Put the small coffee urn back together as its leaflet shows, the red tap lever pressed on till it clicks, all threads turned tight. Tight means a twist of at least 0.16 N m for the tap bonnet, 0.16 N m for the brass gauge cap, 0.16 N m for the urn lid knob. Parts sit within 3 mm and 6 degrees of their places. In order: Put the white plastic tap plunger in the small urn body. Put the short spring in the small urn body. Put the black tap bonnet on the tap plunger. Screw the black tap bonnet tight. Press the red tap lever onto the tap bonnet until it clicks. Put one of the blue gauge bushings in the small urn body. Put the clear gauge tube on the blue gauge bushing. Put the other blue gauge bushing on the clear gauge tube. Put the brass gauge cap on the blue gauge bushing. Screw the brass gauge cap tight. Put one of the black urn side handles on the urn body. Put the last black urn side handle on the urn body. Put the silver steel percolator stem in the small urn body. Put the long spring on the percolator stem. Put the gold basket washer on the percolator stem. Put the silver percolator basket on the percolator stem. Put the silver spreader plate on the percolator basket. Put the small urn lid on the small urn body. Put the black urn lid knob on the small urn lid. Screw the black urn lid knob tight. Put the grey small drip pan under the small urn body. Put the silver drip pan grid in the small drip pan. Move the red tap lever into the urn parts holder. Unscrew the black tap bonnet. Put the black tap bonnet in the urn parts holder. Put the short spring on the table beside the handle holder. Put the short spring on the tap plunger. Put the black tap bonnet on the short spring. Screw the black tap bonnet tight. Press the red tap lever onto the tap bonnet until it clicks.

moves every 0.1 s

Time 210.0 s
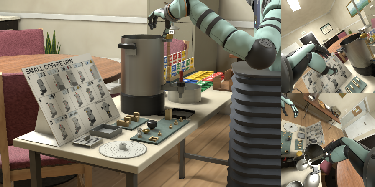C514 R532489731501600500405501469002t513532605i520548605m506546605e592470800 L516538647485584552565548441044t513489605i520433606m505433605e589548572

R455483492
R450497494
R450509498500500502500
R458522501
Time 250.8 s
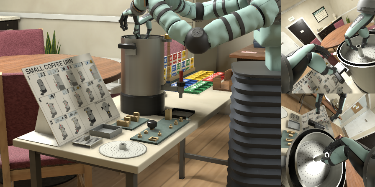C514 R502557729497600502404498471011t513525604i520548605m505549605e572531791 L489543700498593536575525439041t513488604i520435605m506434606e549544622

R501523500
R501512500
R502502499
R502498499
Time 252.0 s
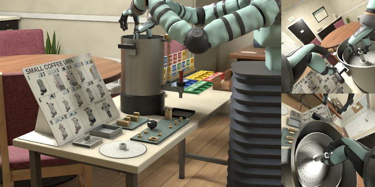C514 R503564729497600502404498471015t513523605i521549605m506551605e573535791 L490543700498593536575525439041t513488604i520435605m506434606e549544622

Rt500495500i500507500m500507500
Rt500493500i500511500m500510500
Rt500495500
Rt500498500
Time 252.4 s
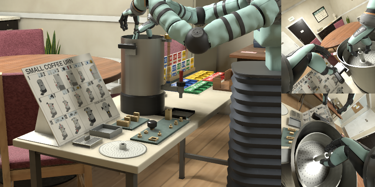C514 R502564729497600502404498471030t513517605i521559605m506560605e573535791 L489543700498593536575525439041t513488604i520435605m506434606e549544622

Ri499502500
hold
R501496500 L501500498t500499500m499501499
R501484500 L501508489499498499500i500501500
R501472501 L501517478498495499500m500501500
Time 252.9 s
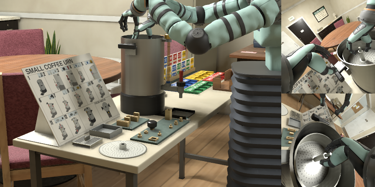C514 R502561729497600502404498471032t513517605i520561605m506561605e572534791 L489544698499594535576524439040t513487604i520435605m505435605e550545620

R499466506497498502500 L500526467497493499500
R496465514493496505500 L500532460496492498500
R493472523489495507500e514504518 L500534458495491498500
R491480530487494509500e519513520 L500534459495491498500
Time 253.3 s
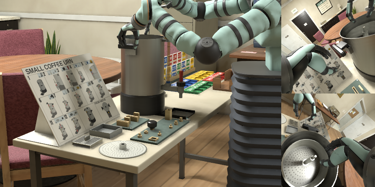C514 R500548734491599492406488467032t513517605i520561605m506561605e575530797 L489558682497595530583519448039t513487604i520435605m506435605e557552609

R490483534486493510500e520515518 L500534460495491498500
R489483534485493511500 L499534460495491498500
R489483533486493511500 L499534459495492498500e519513485
R490484532486493510500 L500535458495492498500
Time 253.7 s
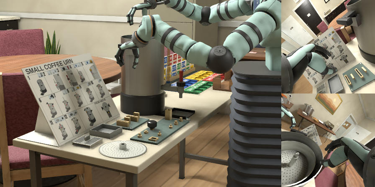C514 R495540749478593469414467462032t513517605i520561605m506561605e583536804 L488574663496597523590513458039t513487604i520435605m506435605e566558600

R490486529487494509500 L500535458495491498500
R492489523489496508500 L499534458495491499500
R496493513494498505500 L499534459496491499500
L500534459496491498500
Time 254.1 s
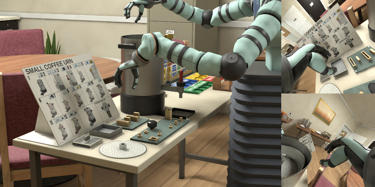C514 R491535758471584454421452463032t513517605i520561605m506561605e586540804 L487591645496599516595509470039t513487604i520435605m506435605e574562594

R501499500 L500534458495491498500
L499535458495491498500
L499535459495491499500
L499534459495491499500
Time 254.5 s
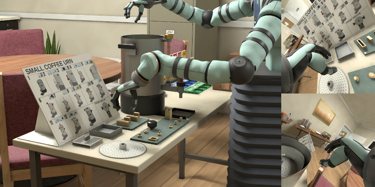C514 R491535758470584454421451463032t513517605i520561605m506561605e586540804 L486607625497600508598504483039t513487604i520435605m506435605e579564591

L500534459495491498500
L500532461495492499500
L500526468496493499500
L500519477497495499500
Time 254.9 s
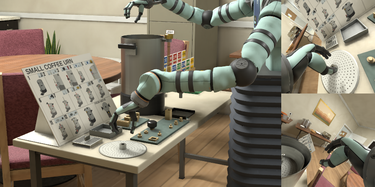C514 R491535758470584454421452463032t513517605i520561605m506561605e586540804 L486621608500600502600500495039t513487604i520435605m506435605e581565591

L500509489498497500500
hold
hold
hold
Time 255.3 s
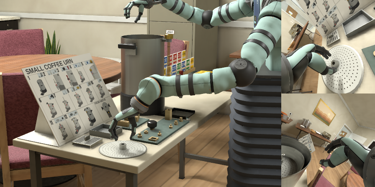C514 R491535758470584454421452463032t513517605i520561605m506561605e586540804 L486624605500600500600500498039t513487604i520435605m506435605e580565592

L501498500
hold
hold
L500498501
hold
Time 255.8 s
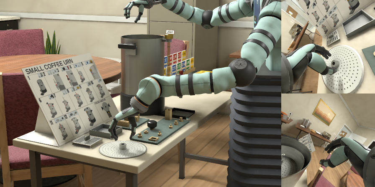C514 R491535758470584454421452463032t513517605i520561605m506561605e586540804 L485624605500600500600500498039t513487604i520435605m506435605e580565592

hold
hold
L500505498
L499511497
L500513498
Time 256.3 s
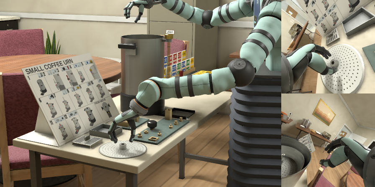C514 R491535758470584454421452463032t513517605i520561605m506561605e586540804 L485627605500600500600500498039t513487604i520435605m506435605e579566593

L501513500
L501507500
hold
hold
Lt500498500i500503500m500503500
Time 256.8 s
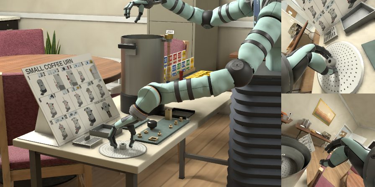C514 R491535758470584454421452463032t513517605i520561605m506561605e586540804 L485631604500600500600500498039t513487604i520435605m506435605e579567595

Lt500495500i500505500m500505500
Lm500505500
Lt500496500i500505500m500505500
Lt500497500i500505500m500505500
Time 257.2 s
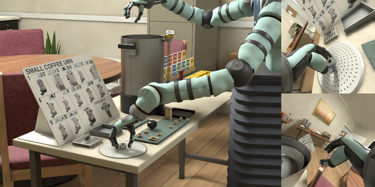C514 R491535758470584454421452463032t513517605i520561605m506561605e586540804 L485631604500600500600500498028t513482604i520441605m506441605e579567595

Lt500497500i500505500m500505500
Lt500497500i500505500m500506500
Lt500497500i500505500m500506500
Lt500496500i500505500m500506500
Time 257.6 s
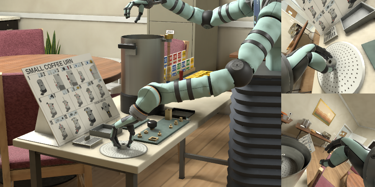C514 R491535758470584454421452463032t513517605i520561605m506561605e586540804 L485631604500600500600500498020t513480604i520447606m506447606e579567595

Lt500501500i500502500m500501499
Lt500495499i499502499m499502498
Lt501489497i499504498m499504497
Lt501485497i499505498m499506498
Lt501487497i499506498
Lt501487497i499507498m500506498
Lt500492498i499505499m500504499
hold
L501496501
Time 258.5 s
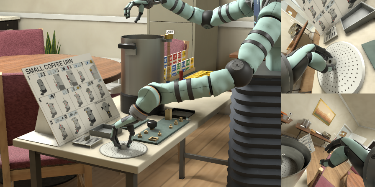C514 R491535758470584454421452463032t513517605i520561605m506561605e586540804 L485631604500600500600500498018t513478604i520447605m505449605e579567595

L501485502
L502472505
L504462516
L505457528t501490498i499506498
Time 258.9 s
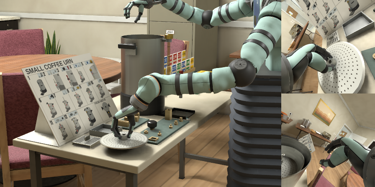C514 R491535758471584454421452463032t513517605i520561605m506561605e586540804 L485621608500600500600501498018t513478604i520447605m505449605e581565592

R502499501 L505456533t501488497i499507498m500505498
R502499501 L505457536t501487497m500506498
L506457536
L506457536
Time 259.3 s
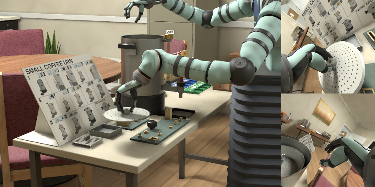C514 R491535758470584454421452463032t513517605i520561605m506561605e586540804 L488602623499600500600501498017t513478604i520447605m505449606e579564592

L506457536
L505457536
L505457536
L506457537
